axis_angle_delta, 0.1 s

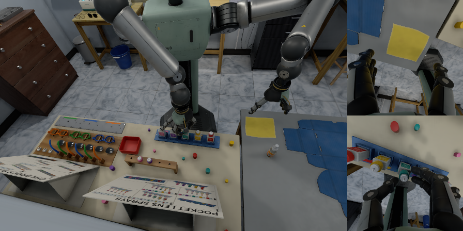R 471 -4 859, 0 0 -100, 22 -98 0, 27, tips 0 -23 145, 23 22 146, 0 22 146, -23 103 129. L 418 393 890, -1 0 -100, 4 -100 0, 126, tips 0 76 145, 23 -74 147, 0 -74 147, -23 -74 147. Base. Camera 916 24 1557, -60 -9 -79, 1 99 -12

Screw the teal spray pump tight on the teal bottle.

right position: 0.2 -0.3 0.0; rotation: 0.01 -0.01 1.00 28.0; gripper: 1.9; thumb: 0.0 0.5 0.0; index: 0.0 -0.5 0.0; middle: 0.0 -0.4 0.0; ring: 0.0 0.0 0.0
left position: 0.0 0.0 0.0
base: 0.0 0.0 0.0
